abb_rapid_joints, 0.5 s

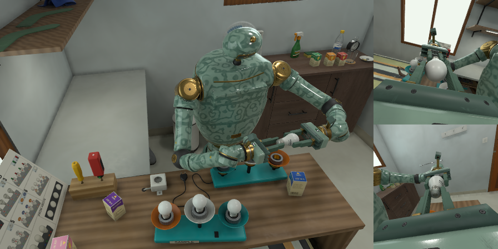R joints 45 19 -22 107 -98 76 114, 478 -7 294, -1 100 0, 100 1 0, 26. L joints 62 45 -50 105 -51 55 -85, 480 50 294, -5 -100 2, -100 5 -1, 49. Torso joints 278. Base. Camera 1064 -539 949, -76 22 -61, 31 95 -3
T_ROB_R: MoveAbsJ [44.9,19.2,-21.9,107.3,-97.9,76.4,113.8], vmax, fine, tool0;
T_ROB_R: g_MoveTo 25.6;
T_ROB_L: MoveAbsJ [61.5,44.8,-50.3,104.7,-51.3,55.1,-84.7], vmax, fine, tool0;
T_ROB_L: g_MoveTo 48.9;
Set_torso [277.8];
Set_base [0.0,0.0,0.0];

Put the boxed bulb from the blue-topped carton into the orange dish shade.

T_ROB_R: MoveAbsJ [44.7,19.1,-21.8,107.6,-98.0,76.3,114.0], vmax, fine, tool0;
T_ROB_R: g_MoveTo 41.5;
T_ROB_L: MoveAbsJ [61.6,44.8,-50.3,104.5,-51.3,55.2,-84.7], vmax, fine, tool0;
T_ROB_L: g_MoveTo 42.9;
Set_base [0.0,-0.1,0.0];
